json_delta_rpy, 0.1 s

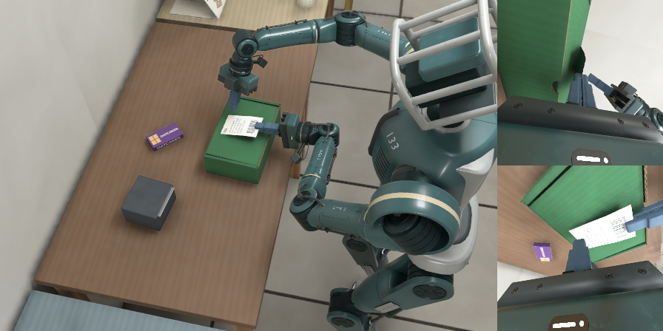R 581 -194 937, 11 32 -94, -94 35 1, 0. L 490 -161 908, 99 0 -14, 14 0 99, 0. Base. Camera 168 845 2222, 19 -54 -82, -96 -29 -3

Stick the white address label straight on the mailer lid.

{"right": {"position": {"x": -0.5, "y": 9.3, "z": -9.7}}, "left": {"position": {"x": -0.7, "y": 0.5, "z": -0.7}}}
